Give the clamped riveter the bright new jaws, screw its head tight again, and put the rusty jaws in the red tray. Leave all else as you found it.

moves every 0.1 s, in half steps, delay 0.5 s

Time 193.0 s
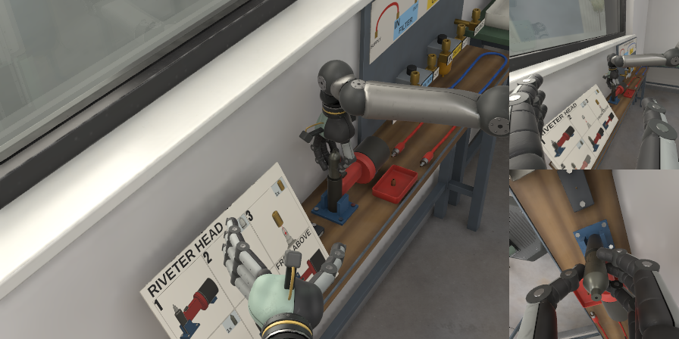C539 R528748554500600500447500585023t500481645i523513644m500522647r477510644e604690514 L496665407502507600598521497126t500576645i523426647m500426647r477426647e570660316

R503500503500392500500t500500499i500502500m500502500r500502500
R501498501501392501500t500496499i500505500m500505500r500506500
R503498500501392501500t500494499i500509501m500505500r500511501
R504500502500394500500i500509502m500503500r500511502
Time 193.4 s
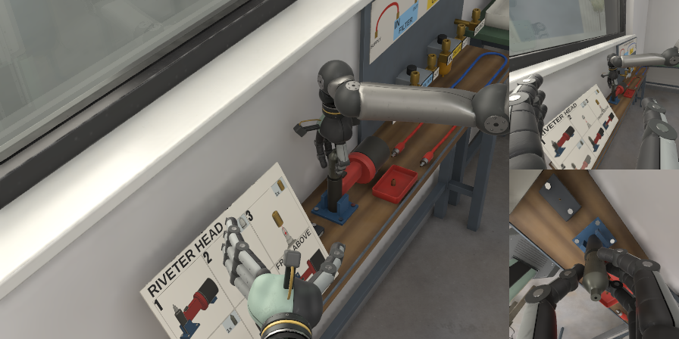C539 R527748554500600500462500593026t500479645i523513645m500523647r477510644e602689514 L496665407502507600598521497126t500576645i523426647m500426647r477426647e570660316

R503498500500392500500t500497500i500507501m500499500r500509502
R503498500500392500500i500504501
R503500500500392500500m500498500
R503500500500392500500
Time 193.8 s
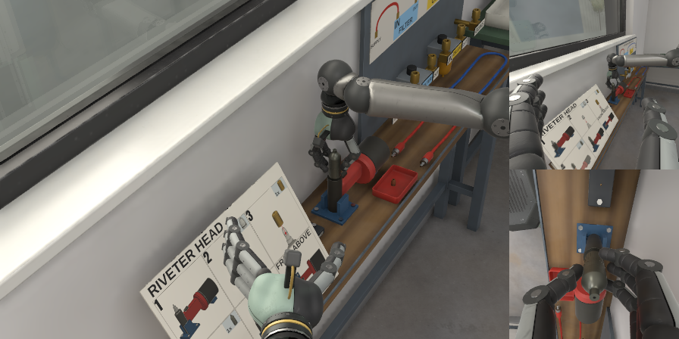C539 R527748554500600500407500536032t500476645i523517645m500526647r477514644e606691514 L496665407502507600598521497126t500576645i523426647m500426647r477426647e570660316

R503498500500392500500
R501498501500392500500t500501500
R501498501500392500500
R503500500500392500500
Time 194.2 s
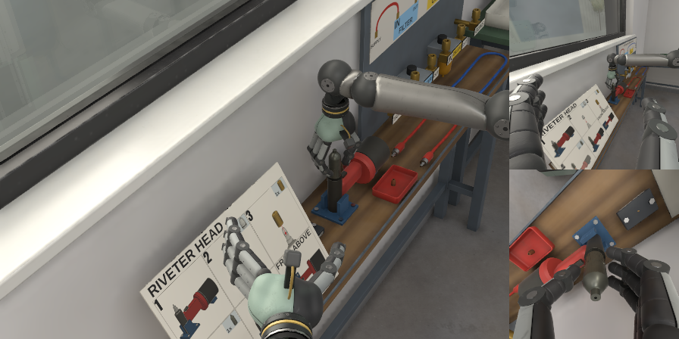C539 R528748554500600500411500455036t500472644i523525646m500527647r477524646e608692513 L496665407502507600598521497126t500576645i523426647m500426647r477426647e570660316

R503498500500392500500
R501498501500392500500
R501498501500392500500e487490512
R503498500500392500500
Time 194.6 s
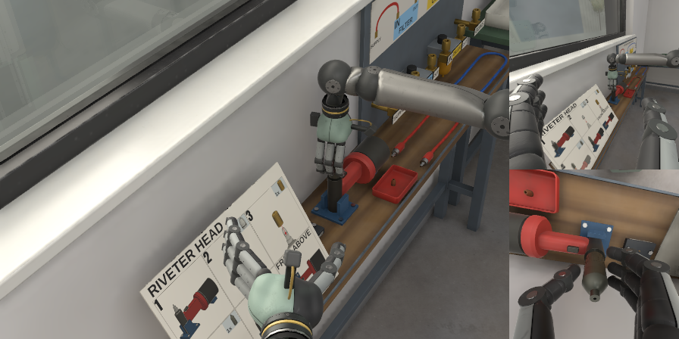C539 R527748554500600501473501404036t500473644i523525647m500526647r477525646e608692513 L496665407502507600598521497126t500576645i523426647m500426647r477426647e570660316

R503498500500392500500
R503498500500392500500t500503500i500496500m500496500r500497500
R503500500499392499500t500504500i500495500m500495500r500495500
R503498500499416499500i500495500m500495500
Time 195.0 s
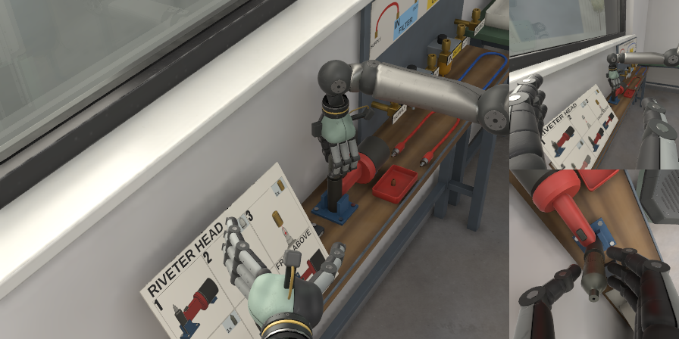C539 R527748554500600501553501415035t500473644i523525647m500526647r477525646e605690515 L496665407502507600598521497126t500576645i523426647m500426647r477426647e570660316

R503498503500460500500t500504501i500495500m500495500r500495500
Rt500504501i500496500m500495500r500495500
Rt500499500i500499500m500499500r500499500
Rt500509497i500496499m500495498r500497499
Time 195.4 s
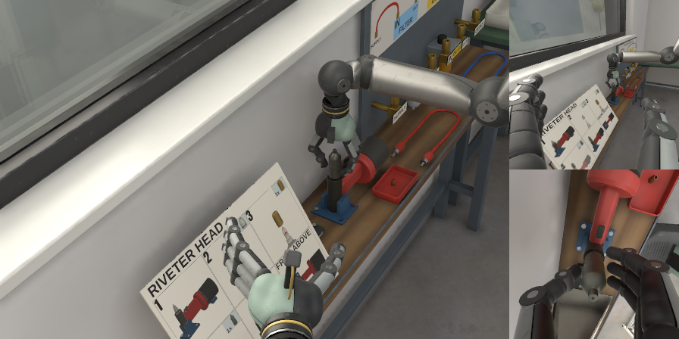C539 R527748554500600501598500482032t500474644i523523647m500524647r477524646e603688519 L496665407502507600598521497126t500576645i523426647m500426647r477426647e570660316

R503498500499526501500t500518492i500492497m500490496r500493497
R503498500499568501500t500525489i500488496m500486495r500489496e511514479
R504498502500598500500i500491496
R507498499500608500500t500522490i500493498m500481494r500493498
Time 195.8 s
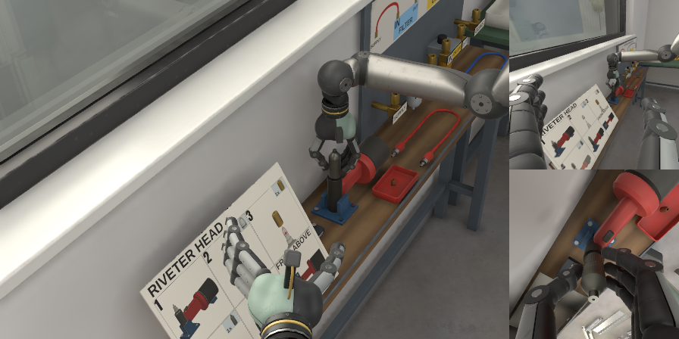C539 R528749554500600501599500510025t500477645i523518647m500520647r477518647e601685522 L496665407502507600598521497126t500576645i523426647m500426647r477426647e570660316

R507498499500610500500t500520491
R507498499500610500500t500518492i500499500m500481494r500499500
R507498496500608500500t500515494i500502501m500483495r500502501
R506498497500610500500t500513495i500503501m500486496r500503501
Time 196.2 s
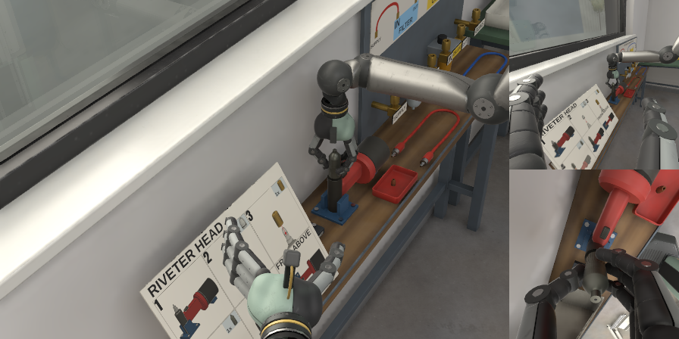C539 R527749554500600500597500476022t500481644i523509644m500521647r477510643e602687520 L495665407502507600598521497126t500576645i523426647m500426647r477426647e570660316

R506498497500610500500t500512496i500504502r500504502
R506498497500608500500t500510496
R503498497500608500500t500510497i500503501
R503498497500608500500t500509497r500502501
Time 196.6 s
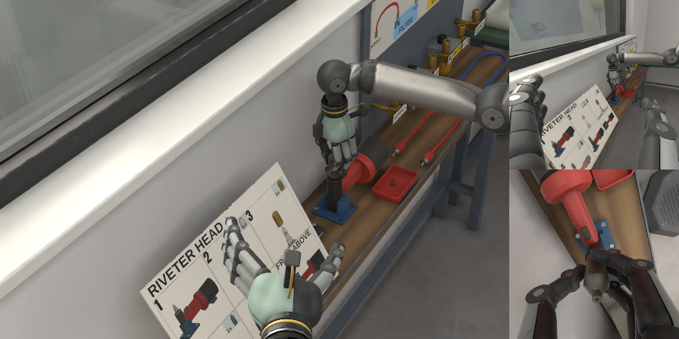C539 R527749555500600500548500412022t500482644i523505642m500522647r477506642e605690516 L496665407502507600598521497126t500576645i523426647m500426647r477426647e570660316

R501498499500610500500m500487496
R503498500500610500500t500508497i500501500
R503498500500610500500m500488497r500501500
R501498501500610500500i500501501r500501500
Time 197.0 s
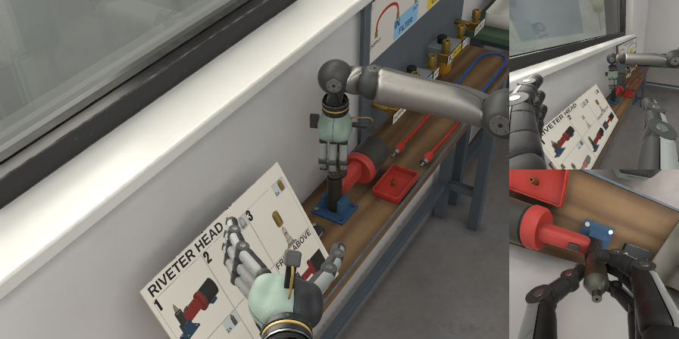C539 R528749554500600499469499405023t500481644i523509644m500522647r477509644e607692514 L496665407502507600598521497126t500576645i523426647m500426647r477426647e570660316

R501498501500608500500
R501498501500608500500
R503498503500608500500
R503498503500608500500e477486507
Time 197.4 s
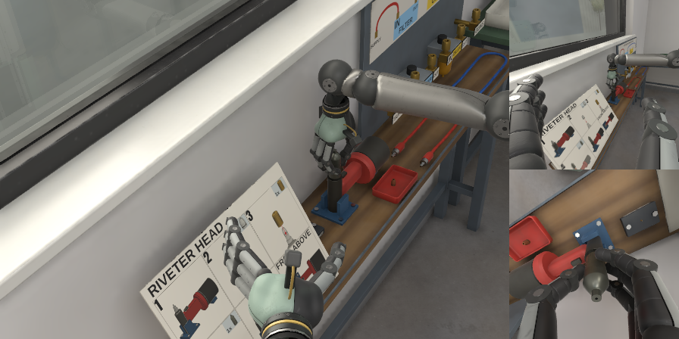C539 R528749554500600499414500449023t500481645i523510644m500521647r477511645e608692513 L496665407502507600598521497126t500576645i523426647m500426647r477426647e570660316

R503498503500608500500
R503500503500608500500
R503498503501584499500t500504499m500495499
R503498503501544499500t500501500m500501500
